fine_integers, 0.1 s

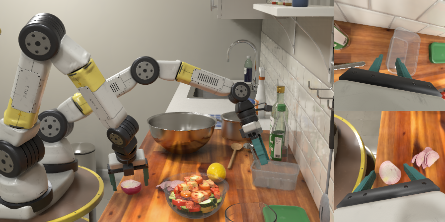R 398 -11 35, -4 51 -86, 96 26 10, 95. L 855 170 67, 37 -28 -88, -23 -95 21, 44. Camera 692 -1373 634, -12 96 -24, 99 12 -1
39798,-1081,3476,-16313,-21930,-5595,9500,85465,17047,6675,28122,-2606,5935,4398

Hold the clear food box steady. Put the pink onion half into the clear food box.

39828,-1023,3411,-16327,-21929,-5604,9500,85486,17065,6624,28126,-2599,5935,4398
